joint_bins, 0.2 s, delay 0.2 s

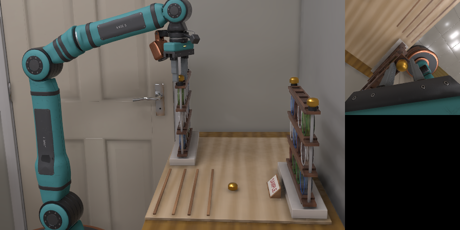R joints -4 -6 82 0 104 -156, 564 35 325, 0 0 -100, -34 -94 0, 38. Camera 1047 -1423 560, -32 92 -23, 95 33 -3

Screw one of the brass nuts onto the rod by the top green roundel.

128 128 128 128 128 167 34
